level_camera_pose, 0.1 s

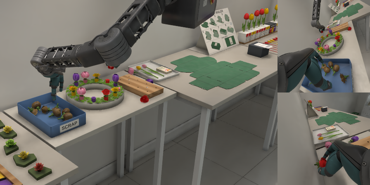R -127 793 2061, -29 78 56, 96 21 21, 17, tips 15 24 124, 15 69 125, 6 44 66, -10 42 59. L -322 700 1450, 0 100 1, -13 1 -99, 48, tips 15 -4 124, 15 -89 125, 6 -44 74, -10 -41 66. Base. Camera 866, 2 43 90, 100 -4 0
R468698765471578556596521521017t500500500i500500500m500500500r500500500 L420675613500600501487501401048t500500500i500500500m500500500r500500500 B500500500

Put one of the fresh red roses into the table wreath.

R468696763474580553596529504002t500505499i501495499 Li500499501
